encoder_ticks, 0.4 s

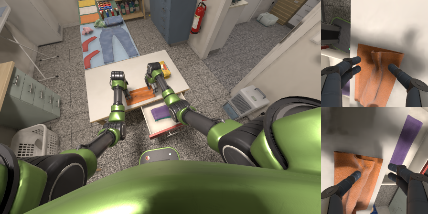R joints -17 35 62 14 -74 166, 647 -18 880, -27 -2 -96, -81 -54 24, 61, tips 0 -40 146, 12 38 147, -12 38 147. L joints -4 25 79 -9 -79 -159, 630 188 872, -23 -8 -97, 93 28 -24, 61, tips 0 40 145, 12 -38 147, -12 -38 146. Torso joints 648. Base. Head -9 63. Camera 98 -9 1634, 45 -7 -89, -15 -99 0
1859,2451,2753,2203,1206,3933,61,0,-40,146,12,38,147,-12,38,147,2005,2330,2941,1950,1153,239,61,0,40,145,12,-38,147,-12,-38,146,648,0,0,2048,1949,2765

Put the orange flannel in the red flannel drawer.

1861,2463,2740,2206,1216,3929,37,0,-27,146,12,26,147,-12,25,147,2005,2338,2939,1946,1153,238,37,0,27,146,12,-26,147,-12,-26,146,648,0,0,2048,1949,2765
